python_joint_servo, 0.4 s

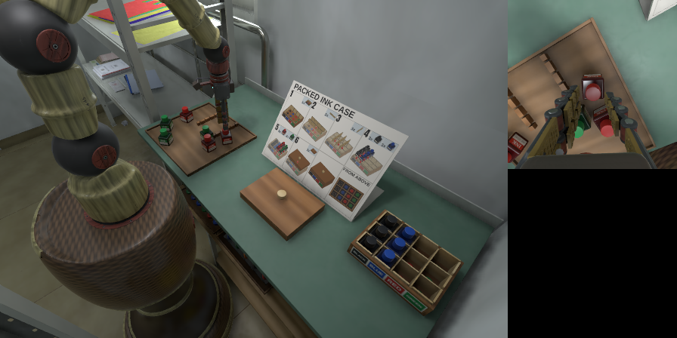R joints -38 5 37 101 1 36 43, 412 297 107, -1 0 -100, -10 -99 0, 38. Torso joints 263. Base. Camera 231 -543 715, 23 66 -72, 94 -35 -2
arm.servo_j([-0.657, 0.090, 0.646, 1.769, 0.009, 0.635, 0.754])
arm.gripper.move(0.038)
torso.move(0.263)
base.move(0.000, 0.000, 0.000)

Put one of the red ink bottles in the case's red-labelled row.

arm.servo_j([-0.658, 0.116, 0.675, 1.768, -0.001, 0.571, 0.754])
arm.gripper.move(0.015)
